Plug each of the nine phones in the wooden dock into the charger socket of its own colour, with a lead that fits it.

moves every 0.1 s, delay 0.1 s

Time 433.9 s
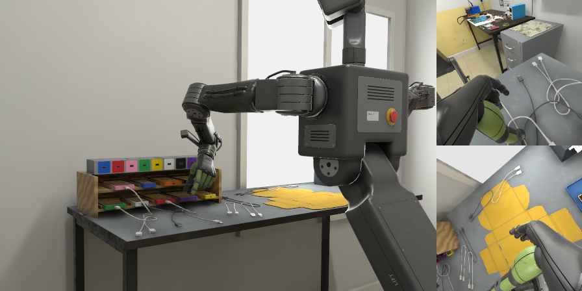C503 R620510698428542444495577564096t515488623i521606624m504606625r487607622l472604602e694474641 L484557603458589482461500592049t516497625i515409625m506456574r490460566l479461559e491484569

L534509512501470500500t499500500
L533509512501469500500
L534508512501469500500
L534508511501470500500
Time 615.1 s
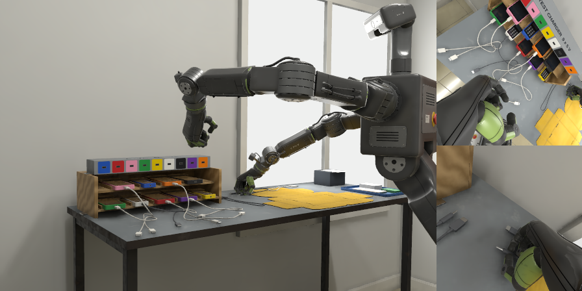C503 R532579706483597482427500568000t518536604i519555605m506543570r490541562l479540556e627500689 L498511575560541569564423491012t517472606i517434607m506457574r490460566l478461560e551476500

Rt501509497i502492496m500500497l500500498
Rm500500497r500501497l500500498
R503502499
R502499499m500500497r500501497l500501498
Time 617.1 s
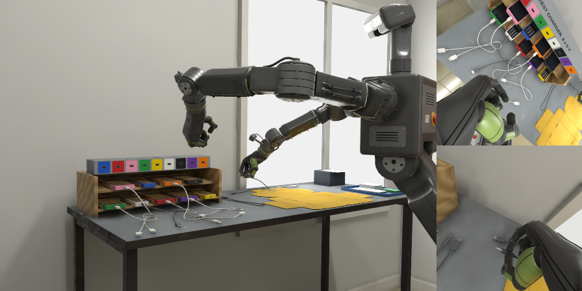C503 R536557703477596486446500584000t518537606i521554608m506545563r490543556l478542551e632483696 L498511575560541569564423491012t517472606i517434607m506457574r490460566l478461560e551476499

R534463482499528502500t502514493i500487491
R546480475500529503500t503516491i499486490e507476501
R553492472501530503500t503517489i502484488
R555497470501530503500t503518488i504483487
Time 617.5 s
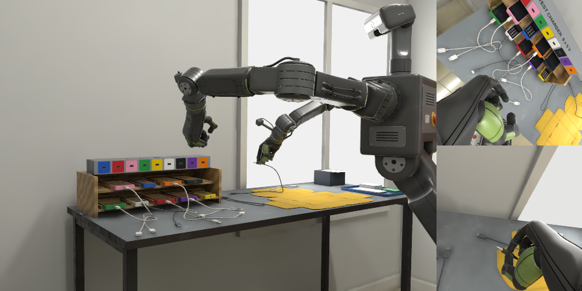C503 R555544694467594500492498600000t518537606i519554608m506545563r490543556l478542551e637468698 L498511575560541569564423491012t517472606i517434607m506457574r490460566l478461560e551476499

R556500469501530502500
R556501469500530502500
R556501469500530502500e490504494
R556501469501529502500e486499489
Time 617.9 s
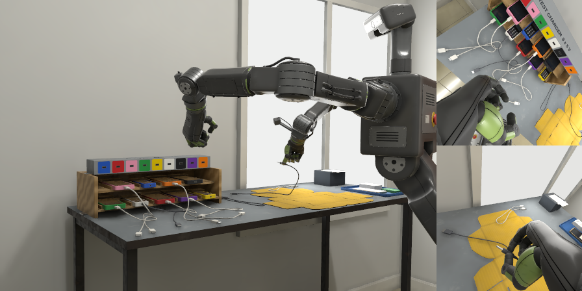C503 R579543681466592516537497593000t518538605i519554608m506545563r490543556l478542551e635468697 L498511575560541569564423491012t517472606i517434607m506457574r490460566l478461560e551476499

R556501468501529502500e481487481
R556501468501530502500e481490481
R555500470501530502500e487503490
R553501472500528501500e490511493
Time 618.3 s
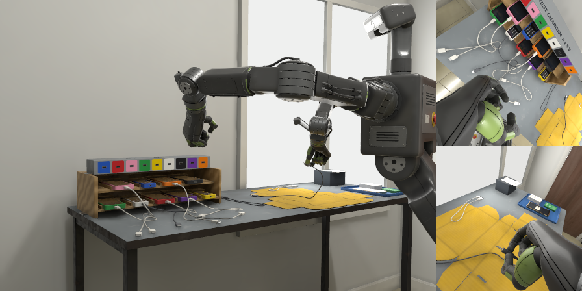C503 R600543670470590531569498572000t518538605i519554608m506545563r490543556l478542551e630465691 L498511575560541569564423491012t517472606i517434607m506457574r490460566l478461560e551476500

R545501476500524501500
R536501480500520501500
R530501483500517500500
R524500486500513500500
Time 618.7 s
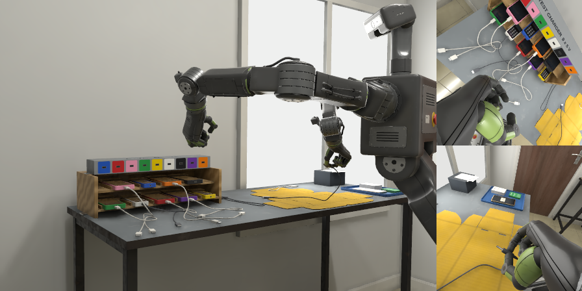C503 R620544660481589541590500543000t518538605i519554608m506545563r490543556l478542551e626470689 L498511575560541569564423491012t517472606i517434607m506457574r490460566l478461560e551476500

R514499492499507500500t503516491i504484488
Rt502514492i503485489r500500499
Rt502510495i502489492m500501499l500500499
Rt502507496i502491494
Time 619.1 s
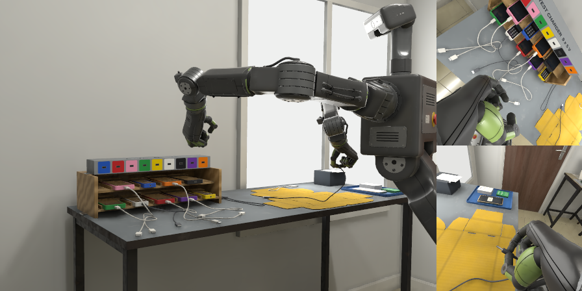C503 R623544658483589542593500538000t518537606i520554608m506545562r490543556l478542551e626470689 L498511575560541569564423491012t517472606i517434607m506457574r490460566l478461560e551476500

R502500500
Rt501508496m500499501
B501502501
B503507502
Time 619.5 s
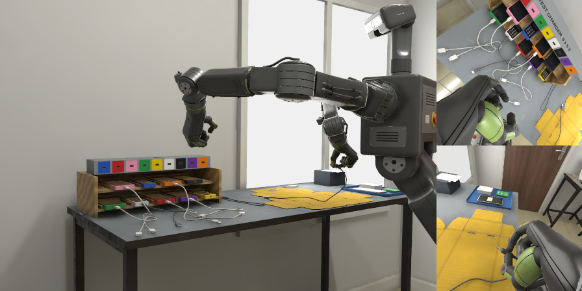C503 R623544658483589542593500538000t519537606i521554608m506545562r490543555l478542550e626470689 L498511575560541569564423491012t517472606i517434607m506457574r490460566l478461560e551476499

B506514504
B509521506
B511527508
B513532509
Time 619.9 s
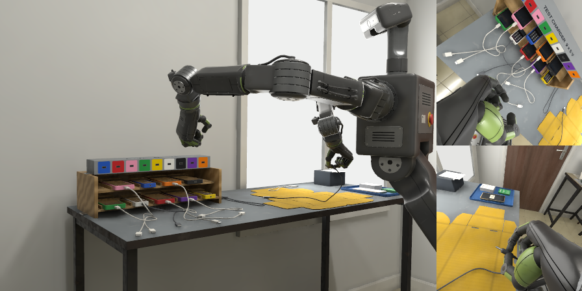C503 R616544654482589541592500539000t519537606i521554608m506545563r490543555l478542550e620470686 L492511570558541570564423492012t517472606i517434607m506457574r490460566l478461560e546476496

B516537511
B518542513
B519547514
B520550515
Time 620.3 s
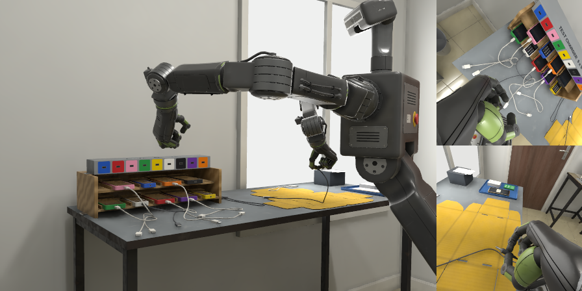C503 R594544642481589541590500543000t519537606i521554608m506545563r490543555l478542550e595470673 L473511552556541572564423495012t517472606i517434607m506457574r490460566l478461560e530476479

B522553516
B523556517
B524558517
B524558517
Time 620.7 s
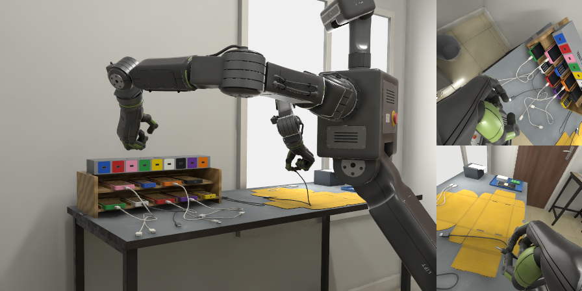C503 R568544625479589540588500547000t519537606i521554608m506545563r490543555l478542550e567470656 L452511529552541575564423498012t517472606i517434607m506457574r490460566l478461560e513476459

B524558517
B523557517
B523556517
B522554516
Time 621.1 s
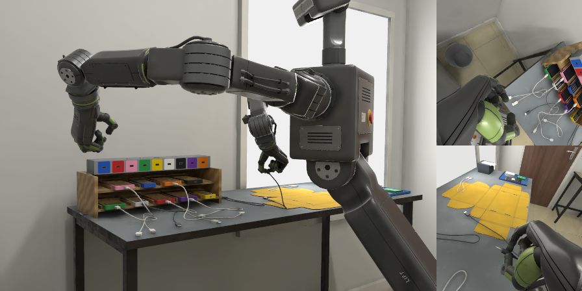C503 R545544609477589539586500551000t519537606i521554608m506545563r490543555l478542550e547470642 L434511508548541577564423501012t517472606i517434607m506457574r490460566l478461560e500476443

B521551515
B519548514
B518544514
Rt502508496i500491493l501500501 B516539512
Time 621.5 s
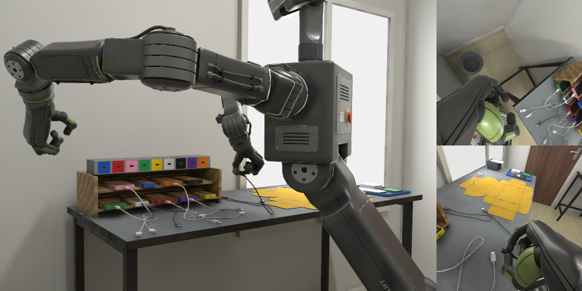C503 R523544591475589538583500555000t519537606i521554608m506545563r490543555l478542550e523470625 L417511485545541579564423504012t517472606i517434607m506457574r490460566l478461560e485476424

B514534510
B512528508
B510522507
B507516505
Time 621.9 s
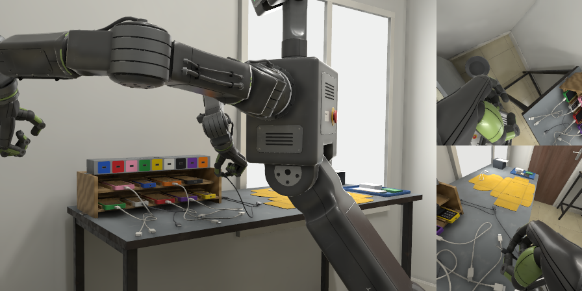C503 R508544579474589537582500558000t519537606i519554607m506545563r490543555l478542551e504470610 L405511469542541581564423506012t517472606i517434607m506457574r490460566l478461560e475476408

B504510503
hold
hold
hold
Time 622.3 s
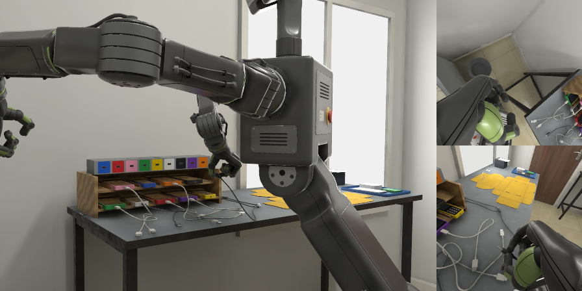C503 R506544577474589537581500558000t519537606i519554607m506545563r490543555l478542551e502470608 L404511467542541581564423506012t517472606i517434607m506457574r490460566l478461560e473476405

hold
hold
hold
hold
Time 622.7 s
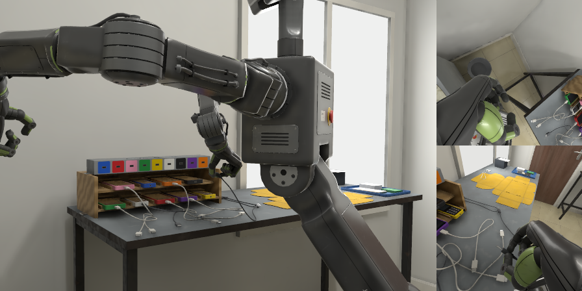C503 R506544577474589537581500558000t519537606i519554607m506545563r490543555l478542551e502470608 L404511467542541581564423506012t517472606i517434607m506457574r490460566l478461560e473476406

hold
L502498501
hold
R498499498
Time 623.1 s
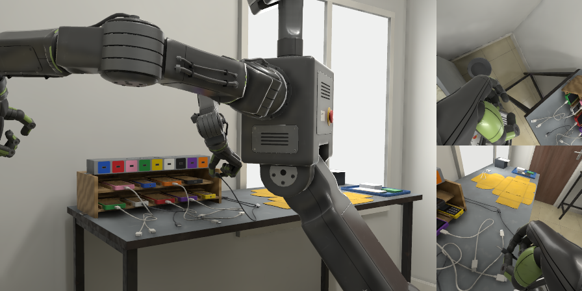C503 R506544577474589537581500558000t519537606i519554607m506545563r490543555l478542551e502470608 L404511467542541581564423506012t517472606i517434607m506457574r490460566l478461560e473476406

R489499492499500499500
R481499486498500499500e493499488
R473499481498501499500e490490478
R467499478497501499500e489491474
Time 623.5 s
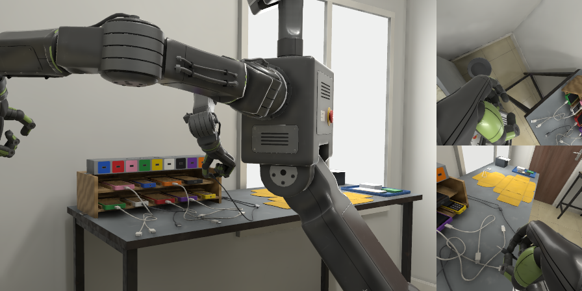C503 R500544572475590535581500558000t519537606i519554607m506545563r490543555l478542551e500470605 L404511467542541581564423506012t517472606i517434607m506457574r490460566l478461560e473476406

R460499478496501498500e490499478
R457499487496501497500t502509496i502490493
R460499510496500498500t501511495i502488491
R465499533495500498500t501514493i503487490
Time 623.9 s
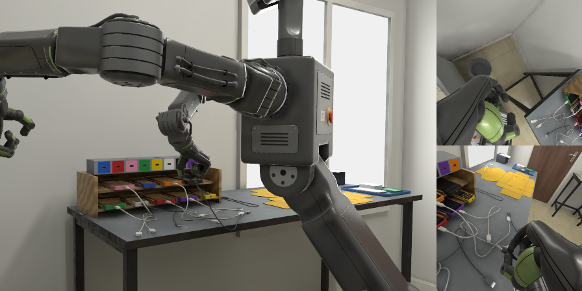C503 R482544565480593531583499556000t520537606i519554607m506545563r490543555l478542551e496469596 L404511467542541581564423506012t517472606i517434607m506457574r490460566l478461560e473476406

R469499550495501498500t502515492i504485489
R471501556496501498500t502517491i504483487
R474507555496501498500t502518490i504482486
R476514549497501498500
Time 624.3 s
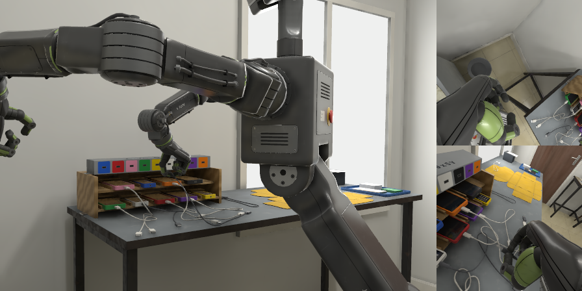C503 R467545586484596524584500555000t520537606i519554607m506545563r490543555l478542551e501470606 L404511467542541581564423506012t517472606i517434607m506457574r490460566l478461560e473476406

R478523540498500499500
R481527533499500499500
R484520527
R487511522
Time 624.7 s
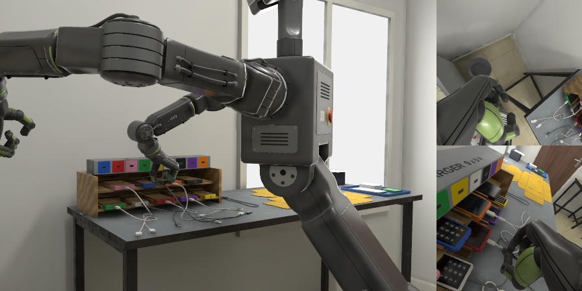C503 R458555602488597520584499554000t520538606i519554607m506545563r490543555l478542551e502477610 L404511467542541581564423506012t517472606i517434607m506457574r490460566l478461560e473476406

R490506518
R493504513t501513494i503486490m500501499
R497502506t500508497i502490493r500501499l500501499
Rt500507497i502491493l500500499
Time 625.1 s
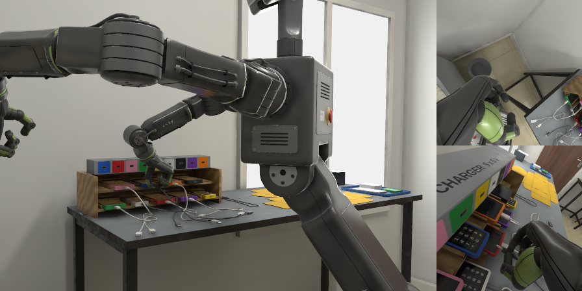C503 R453557609487597521584500554000t519537606i519554607m506545562r490543555l478542551e501480609 L404511467542541581564423506012t517472606i517434607m506457574r490460566l478461560e473476406

hold
Rr500500501l500500501
hold
hold
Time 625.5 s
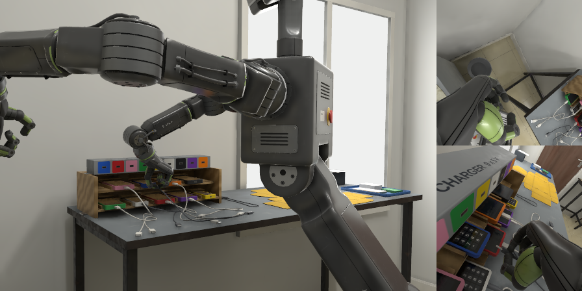C503 R453558609487597521584500554000t519537606i519554607m506546562r490544556l478542551e501481609 L404511467542541581564423506012t517472606i517434607m506457574r490460566l478461560e473476406

hold
R499499502497498498500
R496499504494495496500
R496499504494495496500
R497499504495496497500
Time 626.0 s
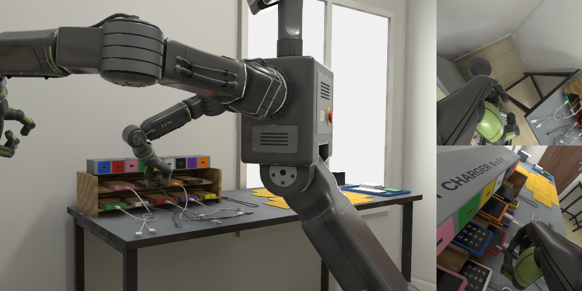C503 R452558610489598516582500557000t519537606i519554607m506546562r490544556l478542551e501481609 L404511467542541581564423506012t517472606i517434607m506457574r490460566l478461560e473476406

R498499504
R499499504
hold
hold
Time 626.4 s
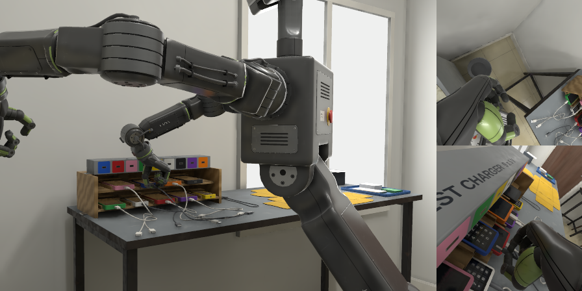C503 R450558611492599511580500560000t519537606i519554607m506546562r490544556l478542551e501482609 L404511467542541581564423506012t517472606i517434607m506457574r490460566l478461560e473476406

R501499500
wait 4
R501499501
R500499503500499500500
R499499504
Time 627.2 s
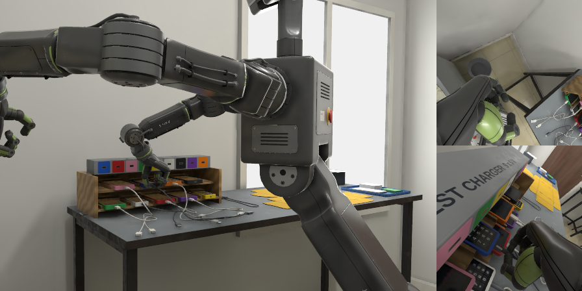C503 R450558612491599511580500560000t519537606i519554607m506546562r490544556l478542551e501482609 L404511467542541581564423506012t517472606i517434607m506457574r490460566l478461560e473476406

R499499504
R500499503
R500499503
R500499503
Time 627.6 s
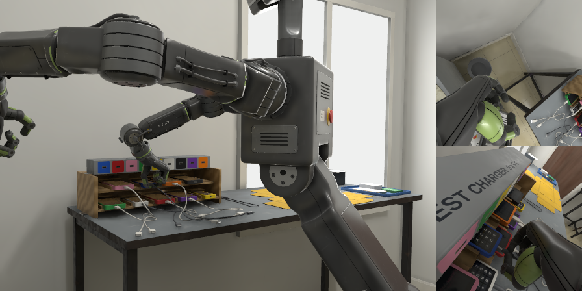C503 R449558613492599511579500561000t519537606i519554607m506546562r490544556l478542551e501482609 L404511467542541581564423506012t517472606i517434607m506457574r490460566l478461560e473476406

hold
Rt500509496i503488491m500499501
Rt500511495i503487490
Rt501513494i504485489
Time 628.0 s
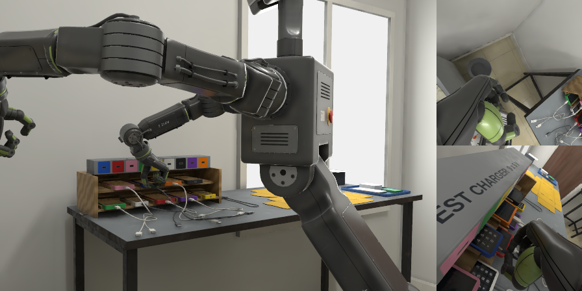C503 R449558613492599511579500561000t519537606i519554607m506545562r490544556l478542551e501482608 L404511467542541581564423506012t517472606i517434607m506457574r490460566l478461560e473476406

Rt501516491i504483486
R500499503500501500500t502518490i505482485
R498499505500504500500
R497500505500510500500t502517491
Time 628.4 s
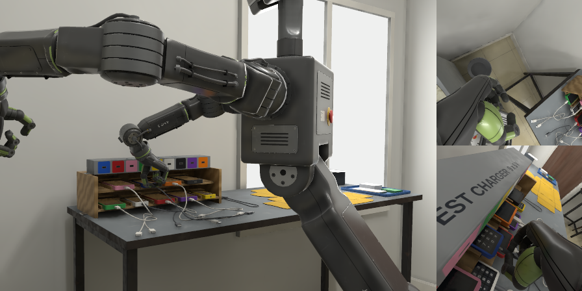C503 R448558614492599512580500560000t518538606i519554607m506545563r490544556l478542551e501482608 L404511467542541581564423506012t517472606i517434607m506457574r490460566l478461560e473476406

R496500504500515500500
R495499505500517500500
R495499507500517501500
R495499508500511501500
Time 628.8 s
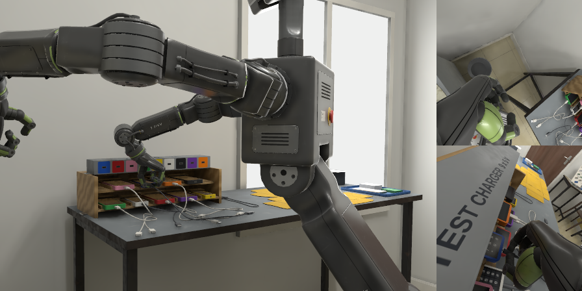C503 R447558614495599513591499541000t516538605i519555608m506545563r490544556l478542551e498487602 L404511466542541581564423506012t517472606i517434607m506457574r490460566l478461560e473476406

R495499509501505501500
Rt506517489i504482487
hold
R498499507500500500500
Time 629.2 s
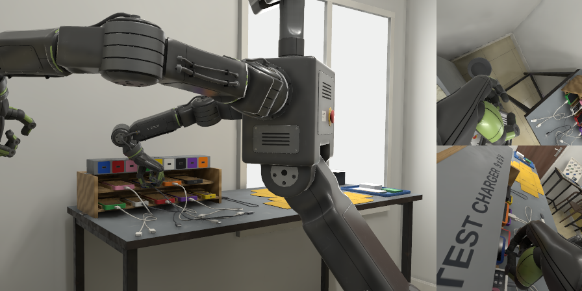C503 R446558615496599513594500534000t513540605i519555608m506545563r490544556l478542551e496490598 L404511467542541581564423506012t517472606i517434607m506457574r490460566l478461560e473476406

hold
R499499503
hold
R499499503500499501500
R500499503500493501500
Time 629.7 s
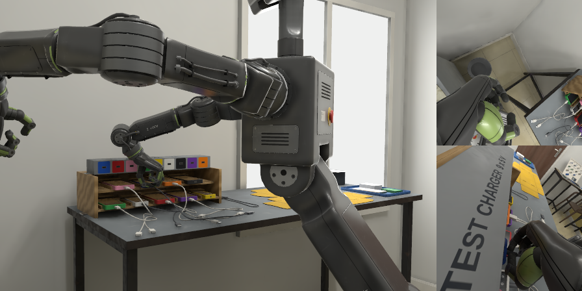C503 R446558616496599513594499534000t513540605i519555608m506545563r490544556l478542551e496490598 L404511467542541581564423506012t517472606i517434607m506457574r490460566l478461560e473476406

R502499502500487501500
R503499501500484500500
R504499501500485500500t505512492i503486491
R503499500500491500500t501505498i501495498
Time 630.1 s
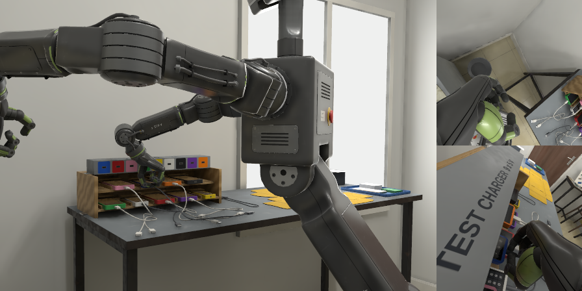C503 R446558616493599512586500551000t514539605i519555608m506545563r490544556l478542551e499485605 L404511467542541581564423506012t517472606i517434607m506457574r490460566l478461560e473476406

Rt498500500i500501500
Rt498498500i500503500
Rt499495500i500505500
Rt502492500i499508499m500499505r500498503l501498503
